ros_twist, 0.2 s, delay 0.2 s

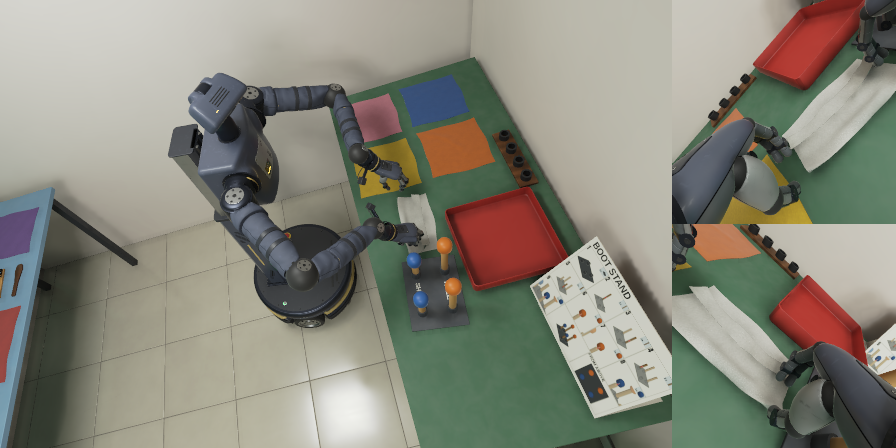R 576 -246 55, 3 1 -100, 97 25 4, 32, tips 15 24 124, 23 70 125, 7 71 125, -10 40 65, -21 39 59. L 550 -21 77, 3 0 -100, -99 17 -3, 32, tips 16 -24 124, 23 -71 125, 6 -71 125, -10 -40 66, -21 -39 59. Base. Camera 590 -1017 1489, -16 52 -84, 98 -3 -21

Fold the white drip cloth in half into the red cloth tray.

right_twist: {linear: {x: 0.000, y: 0.000, z: -0.056}, angular: {x: 0.02, y: -0.03, z: 0.00}}
right_gripper: {position: 0.036}
right_thumb: {thumb_x: 0.000, thumb_y: 0.000, thumb_z: 0.000}
right_index: {index_x: 0.000, index_y: 0.000, index_z: 0.000}
right_middle: {middle_x: 0.000, middle_y: 0.000, middle_z: 0.000}
right_ring: {ring_x: 0.000, ring_y: 0.000, ring_z: 0.000}
right_little: {little_x: 0.000, little_y: 0.000, little_z: 0.000}
left_twist: {linear: {x: 0.012, y: -0.063, z: -0.083}, angular: {x: 0.00, y: -0.07, z: 0.03}}
left_gripper: {position: 0.036}
left_thumb: {thumb_x: 0.000, thumb_y: 0.000, thumb_z: 0.000}
left_index: {index_x: 0.000, index_y: 0.000, index_z: 0.000}
left_middle: {middle_x: 0.000, middle_y: 0.000, middle_z: 0.000}
left_ring: {ring_x: 0.000, ring_y: 0.000, ring_z: 0.000}
left_little: {little_x: 0.000, little_y: 0.000, little_z: 0.000}
cmd_vel: {linear: {x: 0.000, y: 0.000}, angular: {z: 0.00}}
